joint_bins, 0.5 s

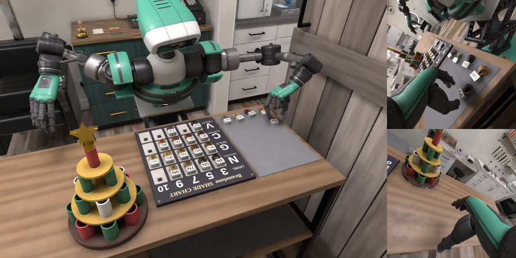R joints 79 131 -32 129 106 -72 35, 367 -436 1024, 1 -1 -100, 92 -38 1, 96, tips 15 -12 123, 21 106 124, 4 106 125, -13 107 122, -28 104 102. L joints 123 86 -91 99 131 -94 -87, 453 355 919, 17 -5 -98, 24 97 -1, 38, tips 15 -20 124, 23 -73 126, 7 -73 125, -10 -40 66, -22 -39 60. Torso joints 116. Base. Camera 1183 -271 1503, -75 28 -60, 35 94 0

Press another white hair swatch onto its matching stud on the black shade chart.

128 128 128 128 128 128 128 255 128 128 128 128 128 128 128 128 128 128 128 128 128 128 128 116 133 123 135 122 142 119 73 128 124 128 128 133 128 128 131 128 128 128 128 128 128 128 128 128 128 128
